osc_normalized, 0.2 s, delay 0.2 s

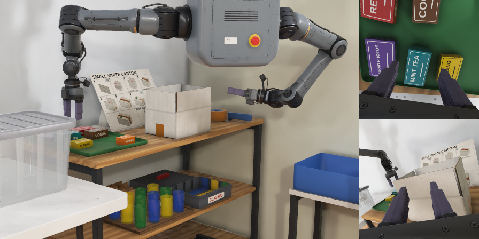R 375 -187 212, 51 85 14, 85 -49 -16, 40. L 443 521 120, 0 0 -100, -90 -43 0, 72. Base. Camera -1909 893 551, 92 -34 -19, -34 -94 1

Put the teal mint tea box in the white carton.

[0.000, 0.000, 0.000, 0.000, 0.000, 0.000, 0.15, -0.017, 0.027, -0.199, 0.000, 0.005, 0.002, -0.05, 0.000, 0.000, 0.000]
